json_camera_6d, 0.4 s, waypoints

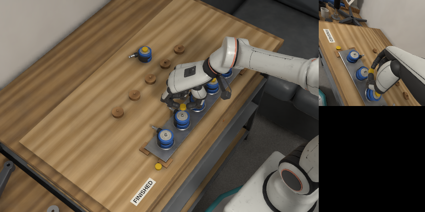R 78 4 1336, 0 58 82, -99 -8 6, 7, tips 24 45 155, 25 85 157, 9 62 100, -14 58 89, -30 56 80. Base. Camera 1190, -1 -58 -82
{"arm": {"position": [0.078, 0.004, 1.336], "rotation": [-0.105, 0.813, -0.572, -0.994, -0.084, 0.064], "gripper": 0.007, "thumb": [0.024, 0.045, 0.155], "index": [0.025, 0.085, 0.157], "middle": [0.009, 0.062, 0.100], "ring": [-0.014, 0.058, 0.089], "little": [-0.030, 0.056, 0.080]}, "base": [0.000, 0.000, 0.000]}

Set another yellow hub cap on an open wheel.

{"arm": {"position": [0.077, 0.022, 1.340], "rotation": [-0.105, 0.813, -0.572, -0.994, -0.084, 0.063], "gripper": 0.006, "thumb": [0.024, 0.046, 0.154], "index": [0.026, 0.084, 0.156], "middle": [0.009, 0.062, 0.100], "ring": [-0.014, 0.058, 0.089], "little": [-0.030, 0.056, 0.081]}, "base": [0.000, 0.000, 0.000]}
